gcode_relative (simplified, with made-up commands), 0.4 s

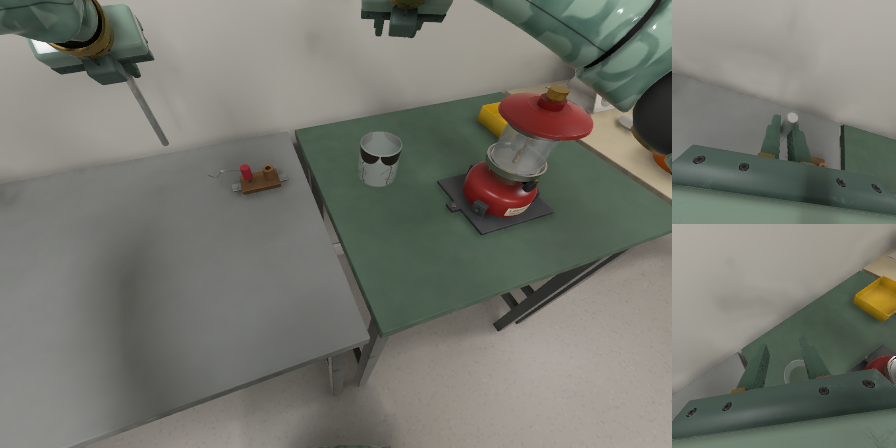R 724 -123 311, 78 -11 -62, -15 -99 -1, 43. L 668 305 275, 72 28 -64, 36 -93 0, 11. Base. Camera 200 -3 458, 63 -3 -78, -4 -100 0

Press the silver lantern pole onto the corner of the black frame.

T2 G91 G1 X-30.3 Y89.9 Z20.1 A-0.1 B-0.1 C4.2 S0.0
